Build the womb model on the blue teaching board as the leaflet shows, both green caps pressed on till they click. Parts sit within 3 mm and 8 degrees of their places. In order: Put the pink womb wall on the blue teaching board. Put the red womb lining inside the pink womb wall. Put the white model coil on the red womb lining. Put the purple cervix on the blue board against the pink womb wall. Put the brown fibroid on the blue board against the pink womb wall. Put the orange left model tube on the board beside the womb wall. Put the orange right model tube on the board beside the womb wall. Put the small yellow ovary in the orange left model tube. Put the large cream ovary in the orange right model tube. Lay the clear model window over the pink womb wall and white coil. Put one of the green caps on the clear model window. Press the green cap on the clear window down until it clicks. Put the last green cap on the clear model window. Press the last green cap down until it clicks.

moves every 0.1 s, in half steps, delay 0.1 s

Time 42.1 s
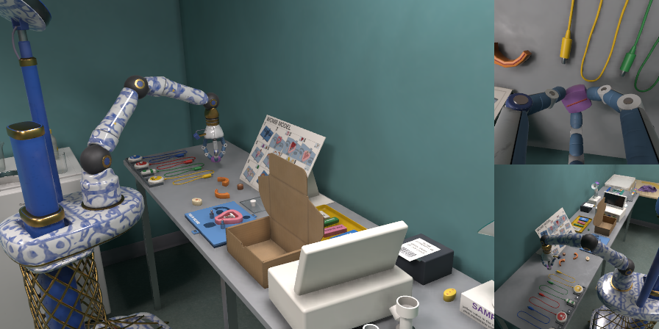C520 R456671760500600500484500599034t500475646i521512646m478512646e385583729

B480452499
B480451500
B480450500
B480450500
B480451500
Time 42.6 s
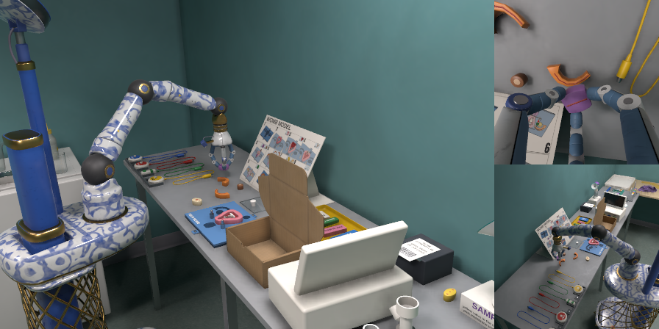C520 R466671732500600500484500599034t500475646i521512646m478512646e395583702

B480453500
B481455500
B483457500
B484460500
R500500500 B485463500
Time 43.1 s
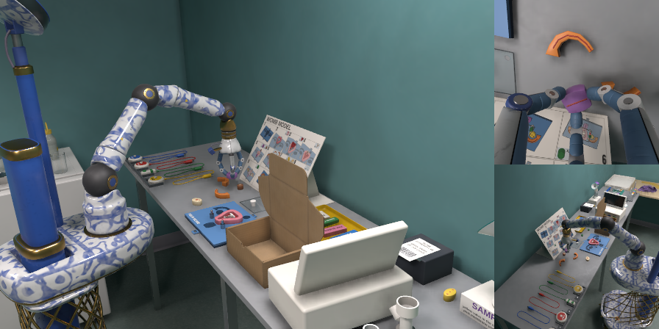C520 R475671706500600500484500599034t500475646i521512646m478512646e405583675

B486467500
B488472500
B491477500
B493482500
B495487500
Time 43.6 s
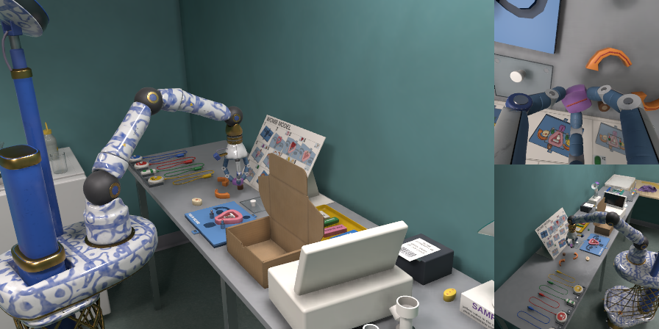C520 R481671690500600500484500599034t500475646i521512646m478512646e411583658

B497492500
hold
hold
hold
hold
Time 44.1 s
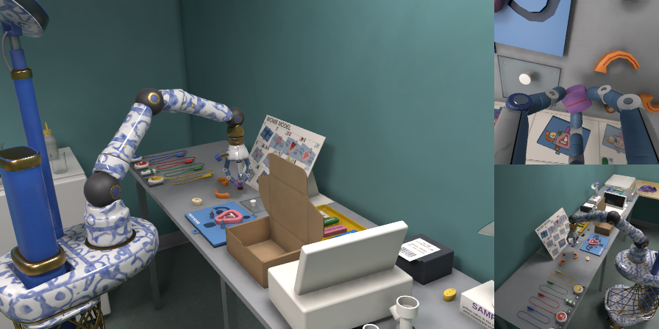C520 R482671687500600500484500599034t500475646i521512646m478512646e412583654

R492500479500496500500
R481500454500490500500
R471496430500476500500
R465498414500462500500
R460498405500454500500
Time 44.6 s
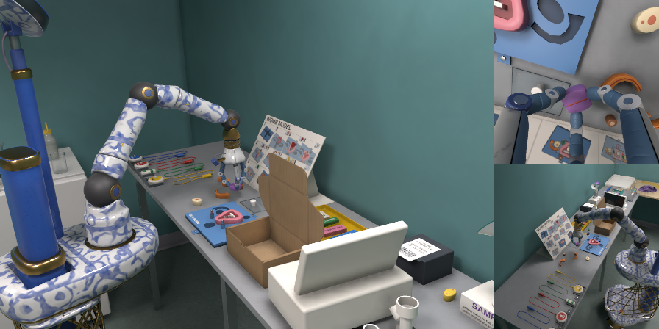C520 R477671676500600500471500596034t500475646i521512646m478512646e409576649

R460498401497452500500
R458500399497452500500e474456437
R458500399498452501500e476462436
R458498399498452501500
R461500400498452501500
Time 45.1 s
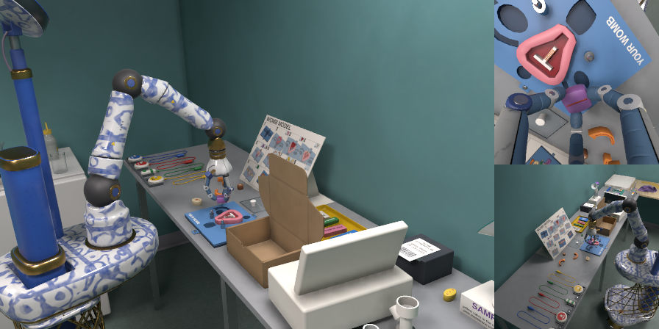C520 R465671649500600501431500573034t500475646i521512646m478512646e402563630

R463504406497456500500
R466510416497462500500
R476520441498476501500
R488528467498490501500
R496520488
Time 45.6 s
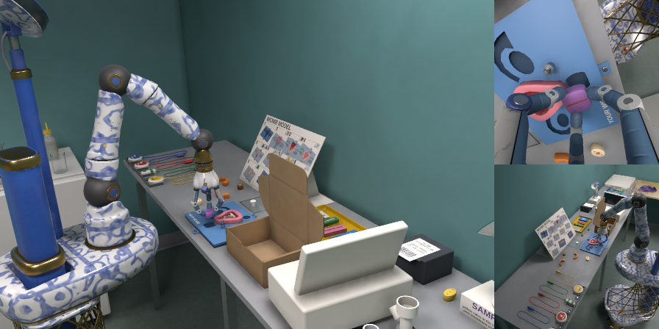C520 R456675628500600501411500547034t500475646i521512646m478512646e397557615

hold
R500500500
hold
hold
hold
R500506500
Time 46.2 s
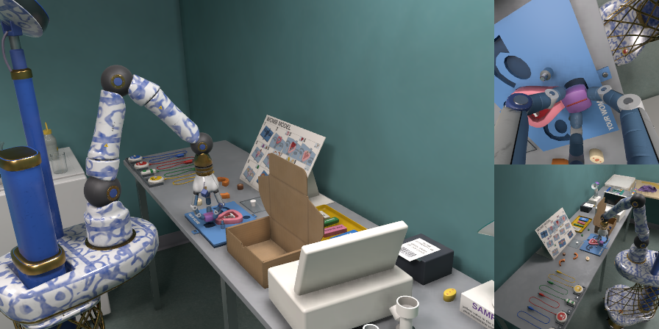C520 R456677627500600500411500546034t500475646i521512646m478512646e398557616

R500512500498500501500
R500518497
R500522497
R500518500
R500512500
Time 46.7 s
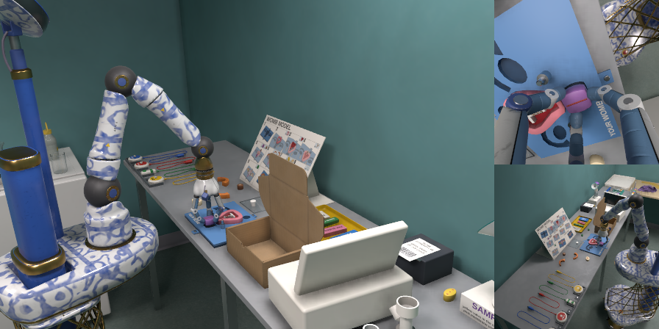C520 R456681626500600499411500546034t500475646i521512646m478512646e401558618

R500510500
R500506500
R500502500
Rm512491494
hold
hold
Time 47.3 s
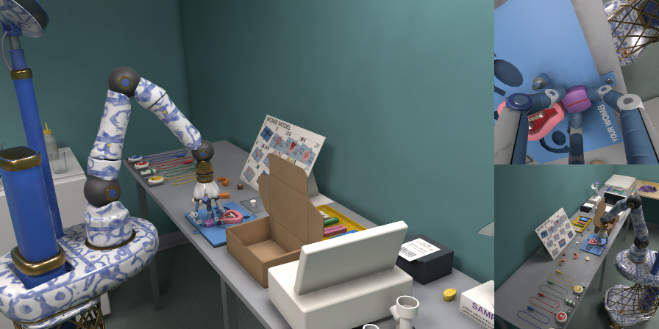C520 R456683626500600499411500546034t500475646i521512646m478512646e403559619

Rt500505499i494497498m506496498
Rt500501500i500500501m501500500
Rt500499500i501500500m499501500
Rt500499500i501501500m499501500
Rt500498499i502501499m498501499
Rt500497499
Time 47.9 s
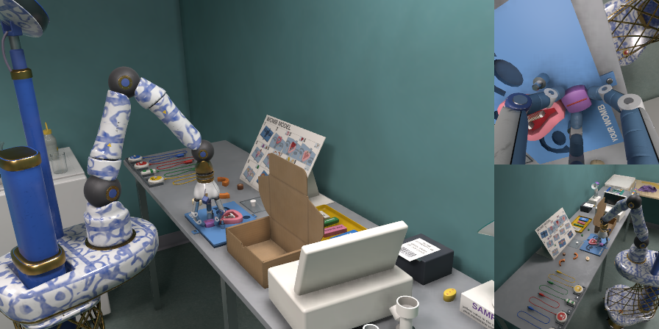C520 R456683626500600499411500546037t500473647i522513647m476513647e403559619

Rt500496500i503502500m497501500
Rt500498500i504502500m497501500
Rm498501500
Rm498502500
R500488500
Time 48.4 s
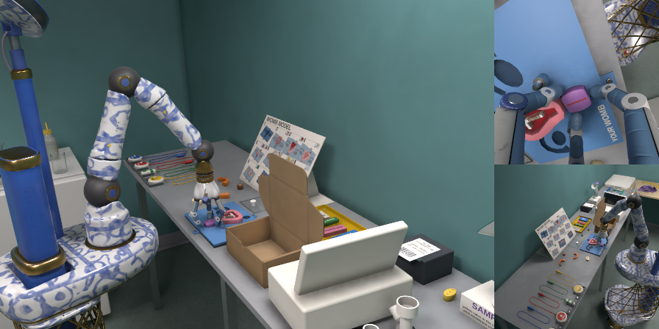C520 R456683626500600499411500546044t500469646i526515647m474514646e403559619

R500468500t500499500m497502501
R503460518m498501501
R514462549500502500500m500500501
R523474575500504500500
R525488591501504502500m501499500e512518551
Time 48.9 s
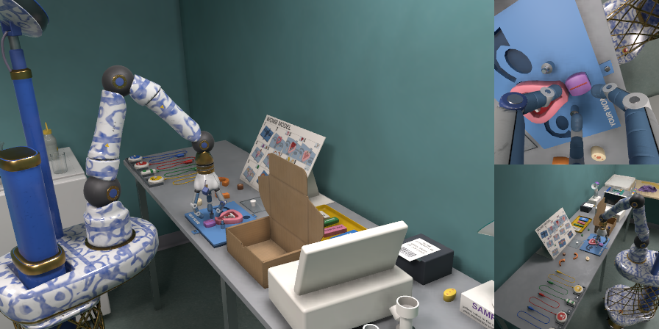C520 R458675631500600499412500547047t500469646i527516647m472516647e399558618

R526498597501506502500e518524561
R529500600502506499500e519526560
R528500599502506499500
R528500599502506499500
R529500598502506499500
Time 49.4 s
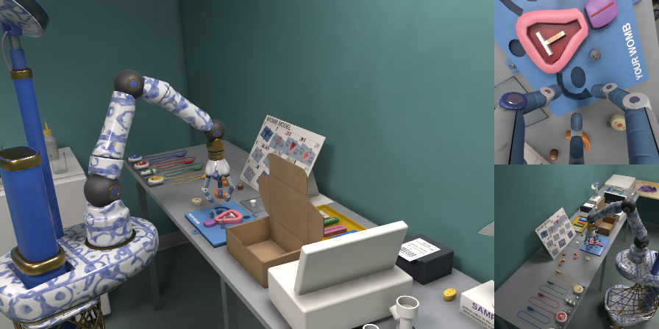C520 R465674658499600499414500551047t500469646i527516647m473516647e404564633

R529500598502508499500
R529500598502508499500
R529500598503506500500e520550555
R529500598503506500500
R529500598502506499500
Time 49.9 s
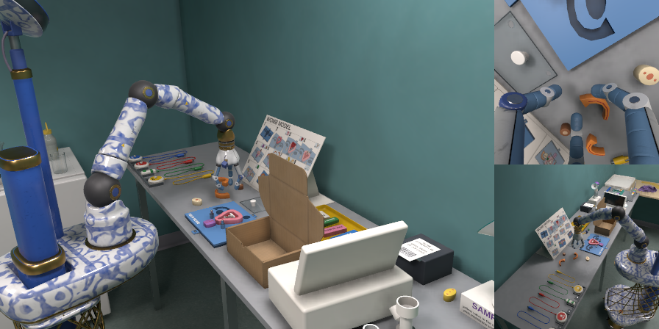C520 R474674685499600499418500557047t500469646i527516647m473516647e410576649

R528502593502506499500
R525504586502506499500
R521512569
R515520544
R509520523
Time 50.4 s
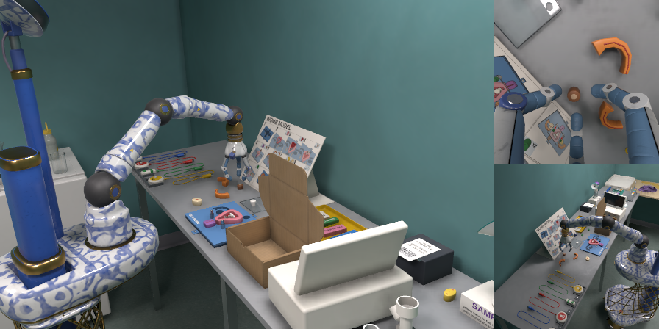C520 R481675709500600499421500561047t500469646i527516647m473516647e419595660

hold
hold
hold
R503512500502510499500
R503526500502520499500
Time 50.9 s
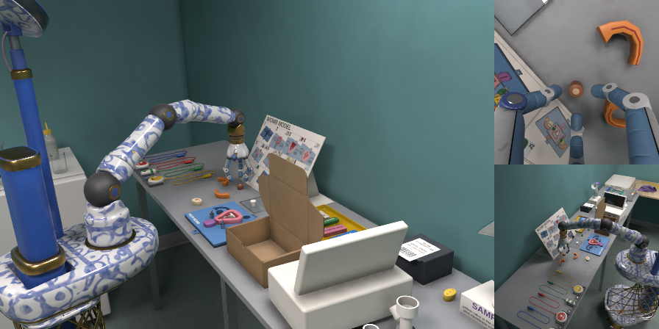C520 R482678712500600500421500561047t500469646i527516647m473516647e420598662

R500530500500514500500
R500528500
R502520499
R502510499
R500504500
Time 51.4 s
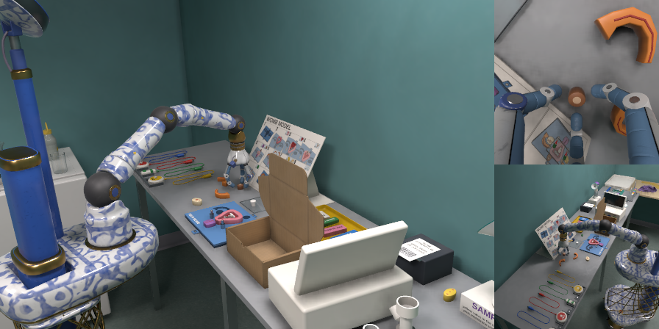C520 R482685712500600500427500568047t500469646i527516647m473516647e421601663

hold
hold
hold
Rt500504501i496498500m505497500
hold
Rt500504500i496498500m505497499
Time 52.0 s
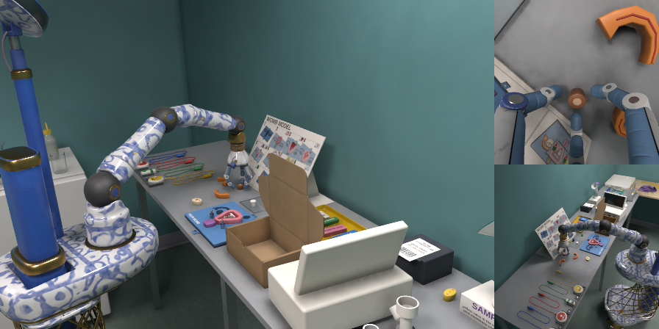C520 R482685712500600500427500568043t500470647i526515647m475514647e421601663

Rt500506500i496498500m505497500
Rt500506500i496498500m505497500
Rt500505500i496497500
Rt500505500i496497500m505497500
Rt500505500i496497500m505497500
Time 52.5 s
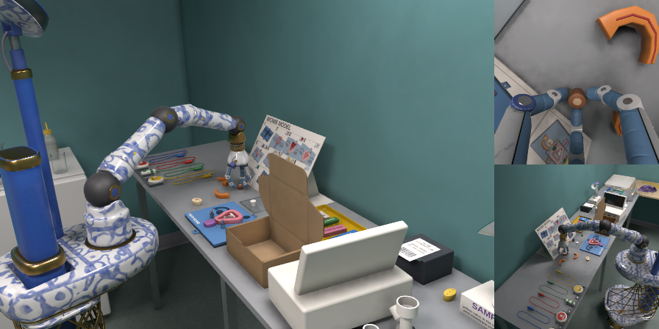C520 R482685712500600500427500568028t500478647i520511647m481511647e421601663

Rt500505500i496498500m505497500
Rt500501500i499500500m502499500
Rt500504498i495497498m506497497
Rt500507496i491495495m510495494
Rt500509496i488493494m512493493
hold
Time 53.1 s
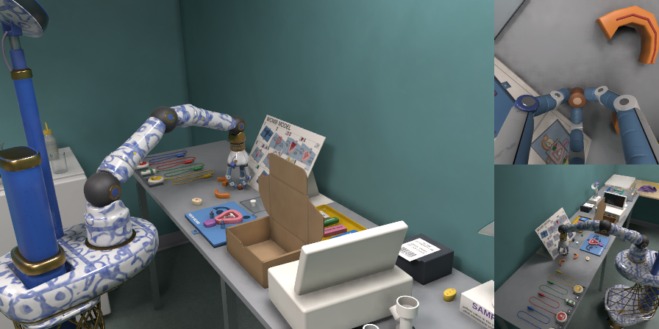C520 R482685712500600500427500568021t500482647i518510647m485509647e421601663

R500488500
R500468500m510494495
R501448487500506500500
R502436466500514500500e485460483
R505444442500524500500e481450477
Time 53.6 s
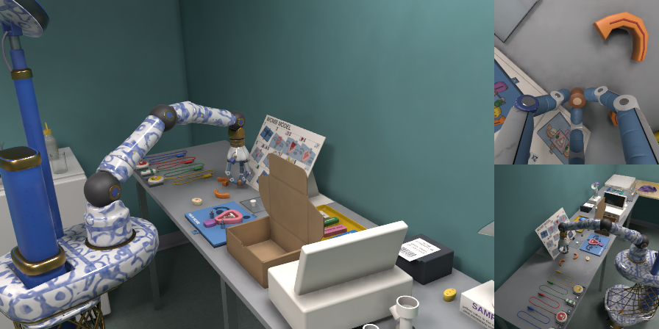C520 R483679711500600500428500569021t500482646i517510646m485509646e420598661

R507470418500536500500e480444470
R510490401498542501500e484448467
R510496396498544501500e486454468
R509498397500544500500e489460468
R509500397498542501500e492468469
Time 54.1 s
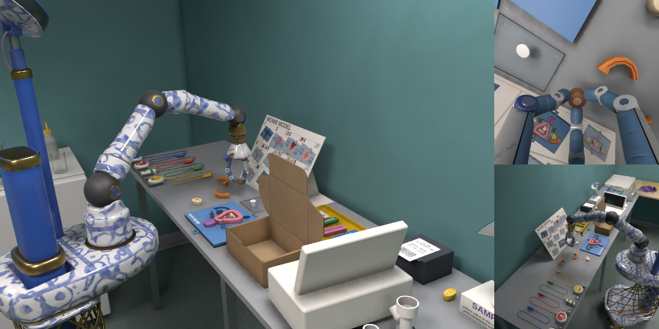C520 R484671689500600500455500589021t500482646i517509646m485509646e415583653

R510500399498542501500e496474471
R510500399498544501500e499476471
R509498397498544501500e500478473
R509498397498542501500e503482473
R511502403500540500500e507486475
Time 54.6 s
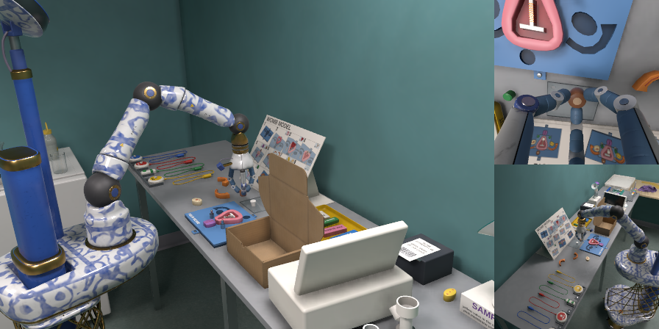C520 R486671660500600500495500600021t500482646i517509646m485509646e414575644

R509508411500534500500
R507516428497524500500
R505526456497512500500
R501526482498504501500
hold
